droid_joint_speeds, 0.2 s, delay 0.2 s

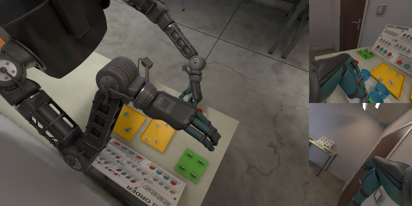R joints 48 13 -26 121 3 -98 30, 587 -119 521, 50 1 -87, 87 0 50, 96, tips 15 -12 123, 21 106 124, 4 106 125, -13 107 122. L joints 9 40 -33 90 91 -46 -12, 453 136 66, -30 -63 -71, -90 44 0, 16, tips 17 -25 107, 17 -68 108, 7 -44 74, -10 -40 66. Torso joints 468. Base. Camera 620 -289 995, -29 35 -89, 84 53 -7

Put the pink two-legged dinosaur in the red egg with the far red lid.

[0.00, 0.00, 0.00, 0.01, 0.00, 0.00, 0.00, 0.00, 0.000, 0.000, 0.000, 0.000, 0.000, 0.000, 0.000, 0.000, 0.000, 0.000, 0.000, 0.000, 0.24, 0.03, -0.18, 0.18, -0.09, -0.40, -0.12, 0.81, 0.000, 0.000, 0.000, 0.000, 0.000, 0.000, 0.000, 0.000, 0.000, 0.000, 0.000, 0.000, 0.000, 0.000, 0.000, 0.00]
